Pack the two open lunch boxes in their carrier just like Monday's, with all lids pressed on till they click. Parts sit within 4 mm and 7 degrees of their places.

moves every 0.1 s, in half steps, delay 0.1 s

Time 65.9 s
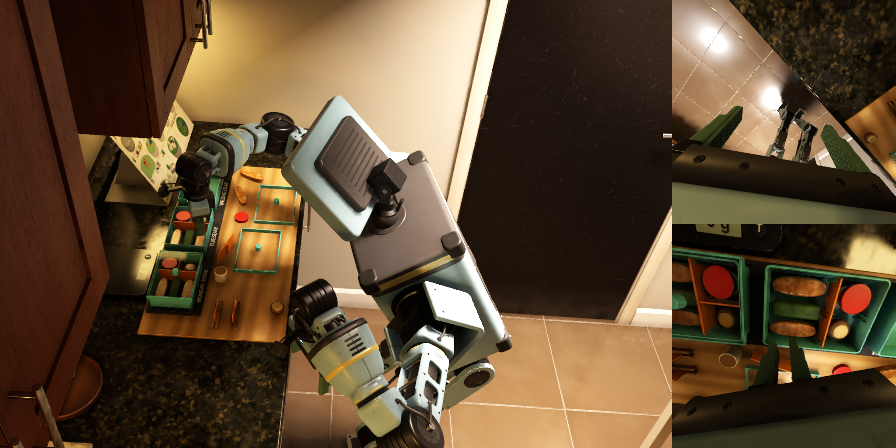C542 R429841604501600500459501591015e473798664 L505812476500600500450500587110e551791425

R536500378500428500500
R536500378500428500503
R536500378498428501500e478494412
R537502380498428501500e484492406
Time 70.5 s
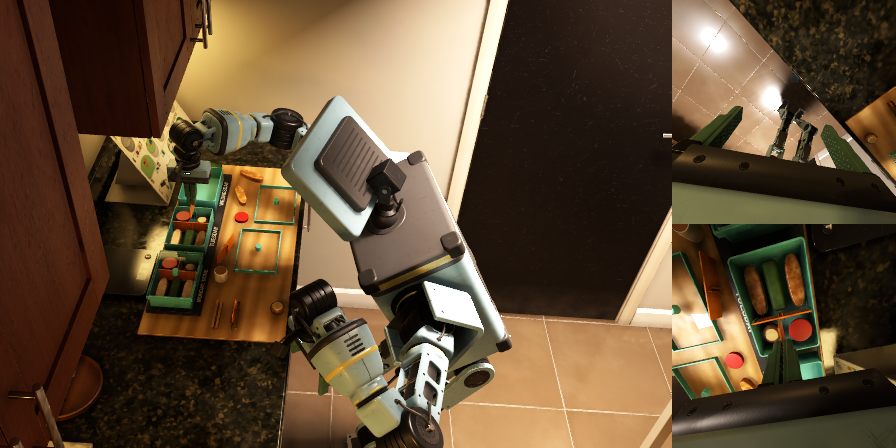C542 R418836636500600492400501505001e482800679 L505812476500600500450500587110e550791425

hold
hold
R499502498
R499506498
R500510500500498500500
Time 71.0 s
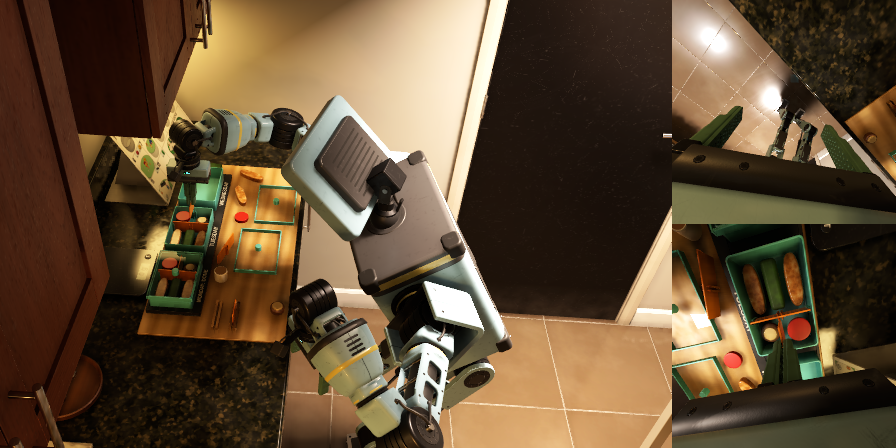C542 R418837635500600492400500505001e482800679 L505812476500600500450500587110e550791425

R502512499
R501510502
R500506504
R499506503502500499500
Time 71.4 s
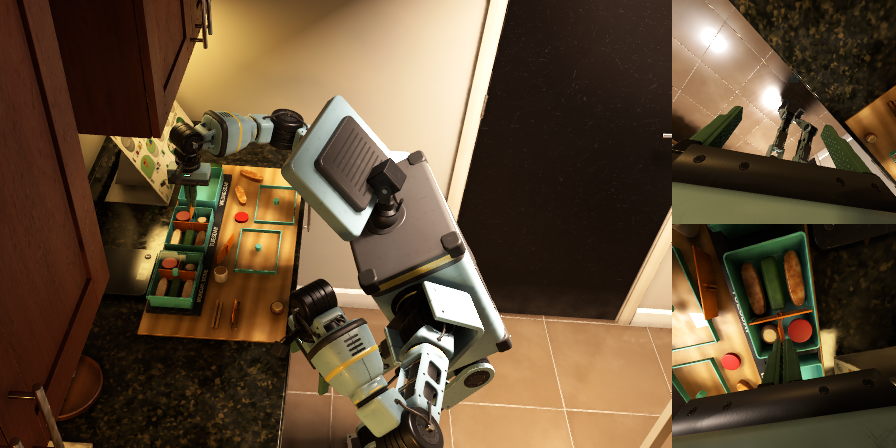C542 R418839636500600492400500504001e482801679 L505812476500600500450500587110e550791425

R500506500508500499500
R501508497513500500500
R500508496511500500500
R499510498
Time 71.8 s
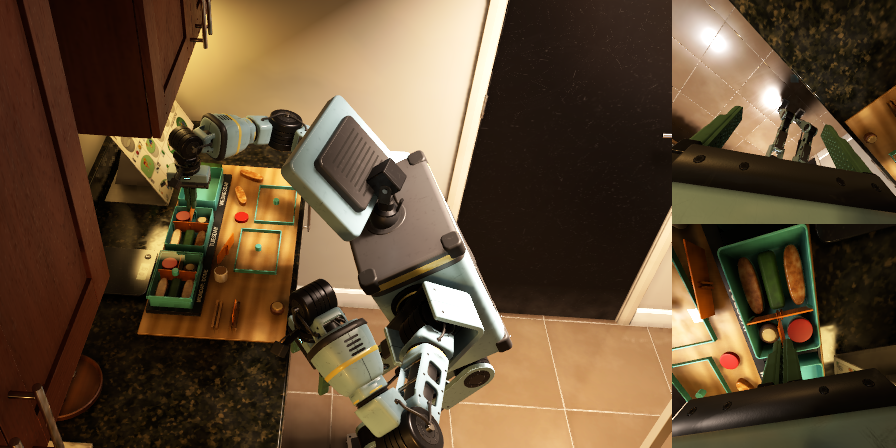C542 R418841635501600499400501504001e481801678 L505812476500600500450500587110e550791425

R499510498502500499500
R500512500
R500512500
R500512500
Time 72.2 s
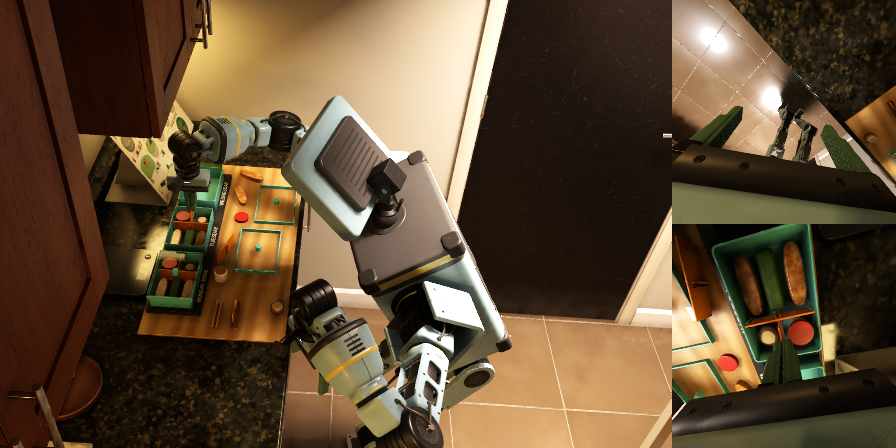C542 R418843635501600500400501504001e481802678 L505812476500600500450500587110e550791425

R500510500
R500510500
R500512500
R502512499
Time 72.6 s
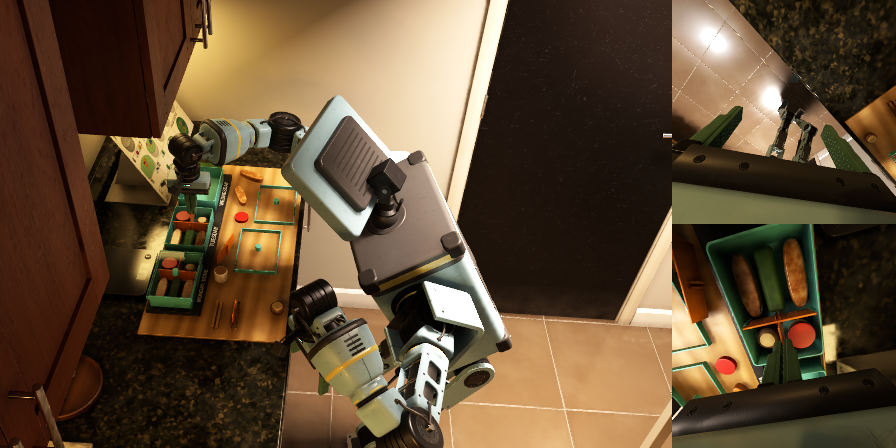C542 R418845635501600500400501504001e481803678 L505812476500600500450500587110e550791425

R502512499
R500510500
R500512500
R500510500
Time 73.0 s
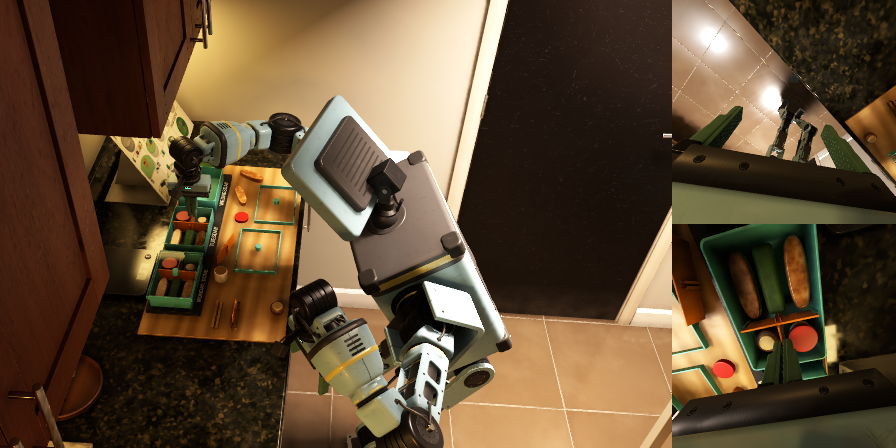C542 R418848635501600500400501504001e481804678 L505812476500600500450500587110e550791425

hold
hold
hold
R500498500500500500511
hold
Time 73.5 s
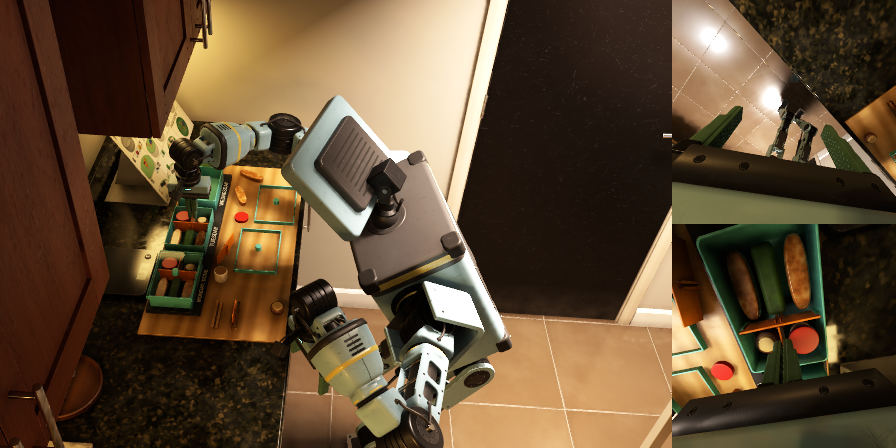C542 R418848635501600500400501504002e481804678 L505812476500600500450500587110e550791425

R500500500
hold
R500496500
R500486500
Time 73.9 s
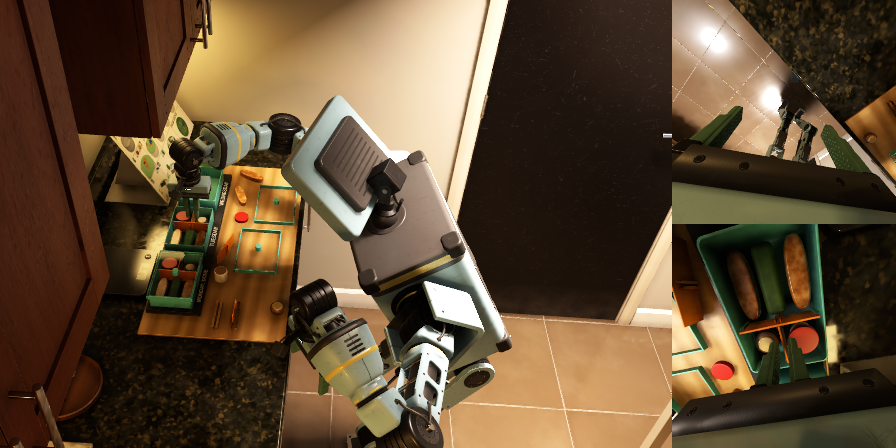C542 R418848635501600500400501504012e481804678 L505812476500600500450500587110e550791425

R512476493500500500503
R541470478
R576474463500502500507
R605484449
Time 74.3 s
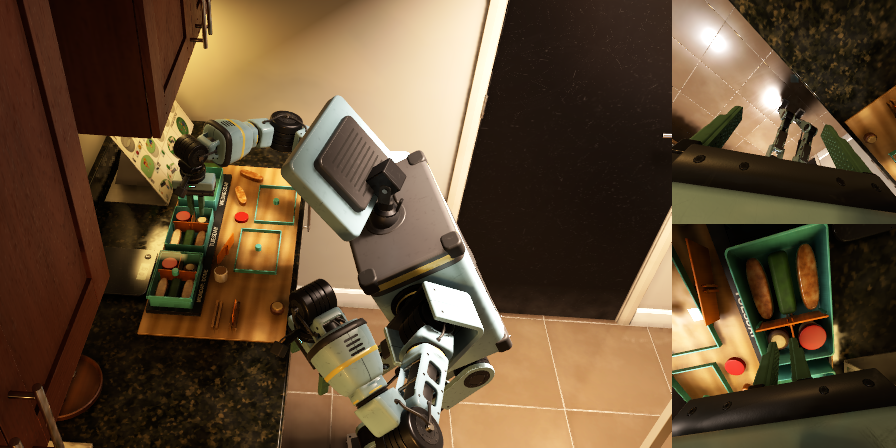C542 R426843631501600500400501504023e483802681 L505812476500600500450500587110e550791425

R621494441500500500506e522494526
R628500438e517490517
R627506439500500500505
R619516441
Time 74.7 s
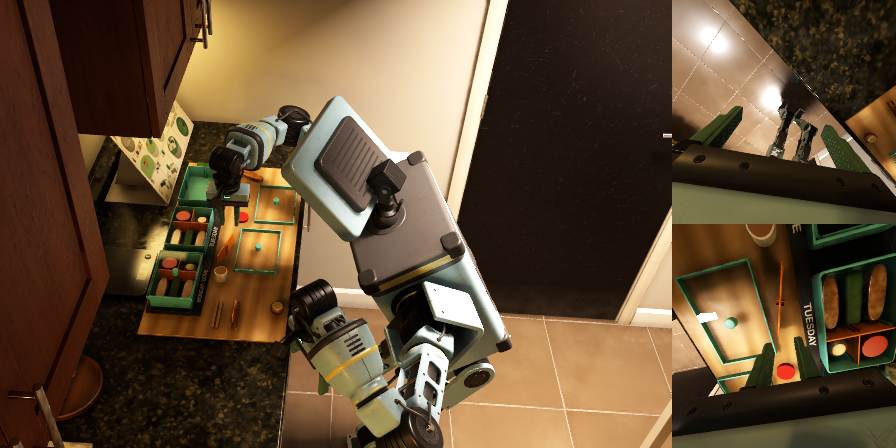C542 R452842618499600500400499504034e487801685 L505812476500600500450500587110e550791425

R595528452
R557534470
R525532487
R509518495
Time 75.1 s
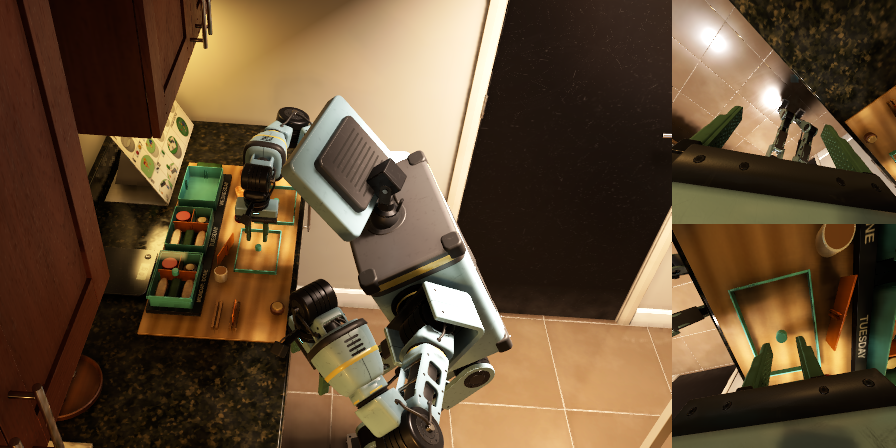C542 R466848611500600500400500504034e486803684 L505812476500600500450500587110e550791425

R502504499499500498500
R500500500
hold
R500508500
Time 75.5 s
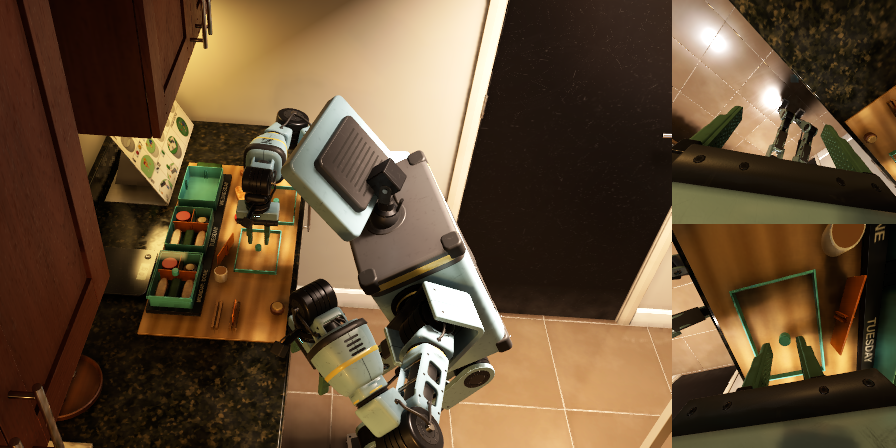C542 R466849610500600500400500504034e486804684 L505812476500600500450500587110e550791425

R499522503
R499532503
R500532500
R500524500
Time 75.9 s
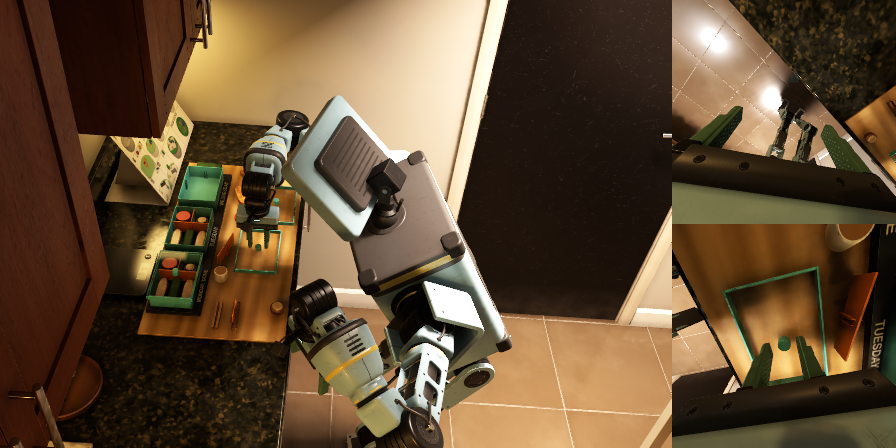C542 R466854611500600500400500504034e486806685 L505812476500600500450500587110e550791425

R500512500
hold
R500500500500500500466
hold
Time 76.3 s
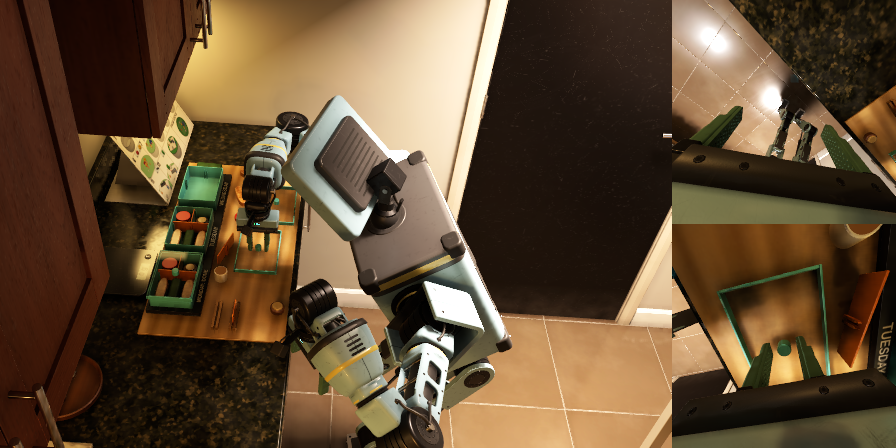C542 R466856611500600500400500504027e486807685 L505812476500600500450500587110e550791425

hold
hold
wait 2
R500484500
R500466500e499480496
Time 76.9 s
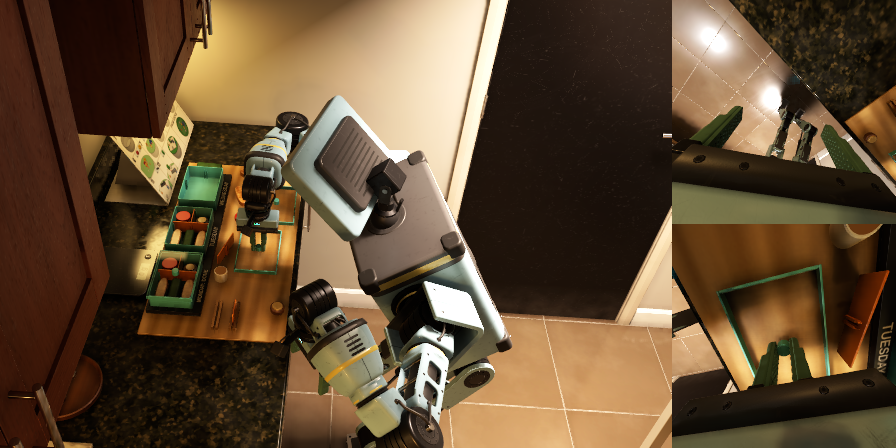C542 R466856611500600500400500504016e486807685 L505812476500600500450500587110e550791425

R500440500e498470494
R496424501e497466492
R472430506e498468494
R443448513
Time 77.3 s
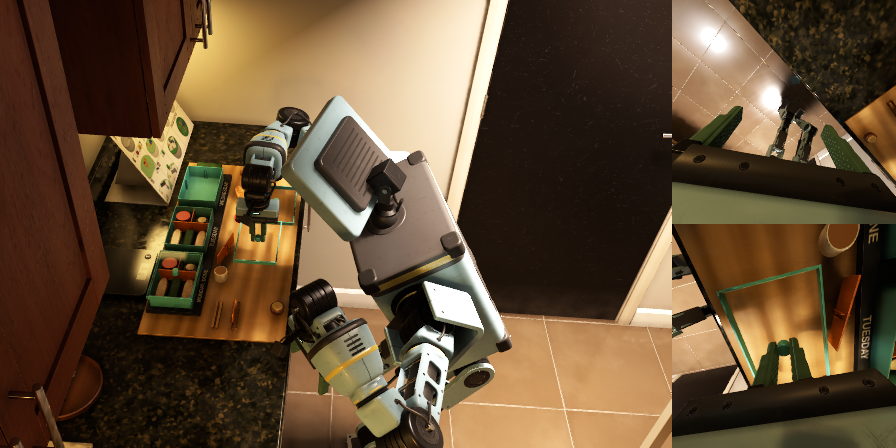C542 R465842611500600500400500504016e486800684 L505812476500600500450500587110e550791425

R409470519
R386486525
R374496527
R374500527
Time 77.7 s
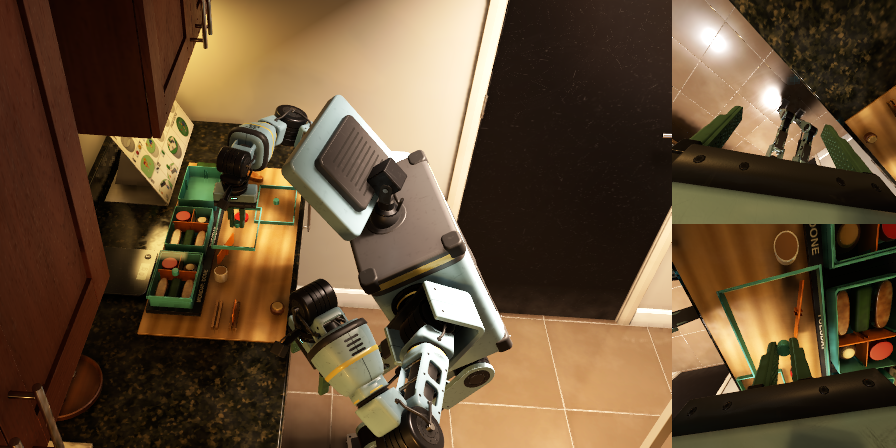C542 R445836616501600500400501504016e482800679 L505812476500600500450500587110e551791425

R380504527e473494461
R392508525
R421512516
R454518508
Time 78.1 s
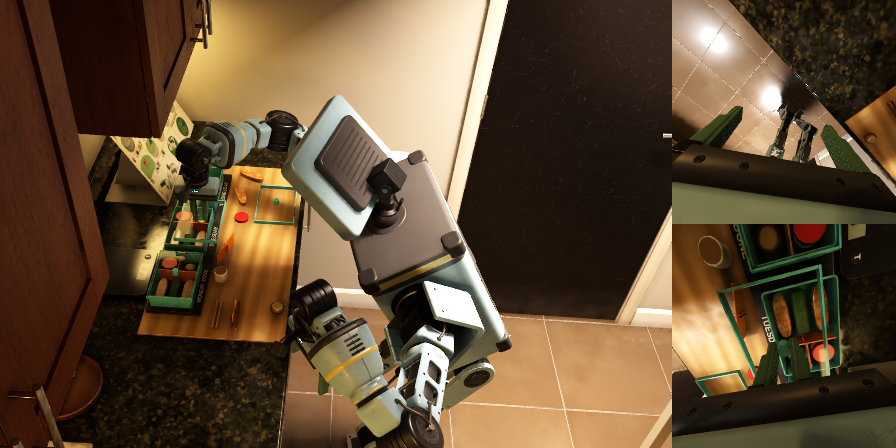C542 R421838621501600500400501505016e477799671 L505812476500600500450500587110e551791425

R481512505
R494504502
hold
hold
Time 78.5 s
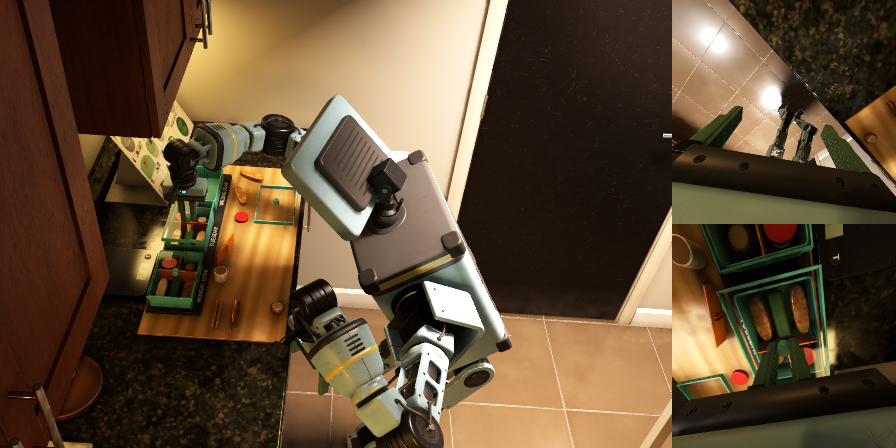C542 R417840622500600500400500504016e476800670 L505812476500600500450500587110e551791425

R501510502
R500518504
R500524504
R501526502
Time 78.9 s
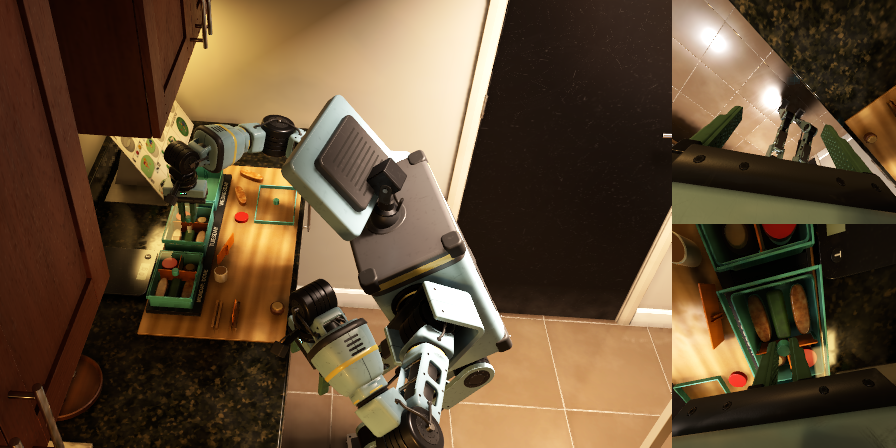C542 R417843623500600500400500504016e476801671 L505812476500600500450500587110e551791425

R500526500
R500522500
R500524500
R500530500
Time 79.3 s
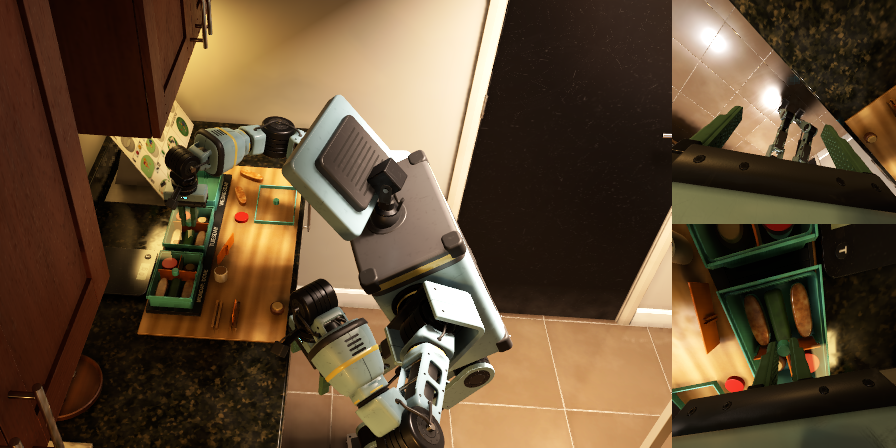C542 R417846623500600500400500505016e476803671 L505812476500600500450500587110e551791425

R500530500
R500530500
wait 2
R500522500
R500516500
R500508500
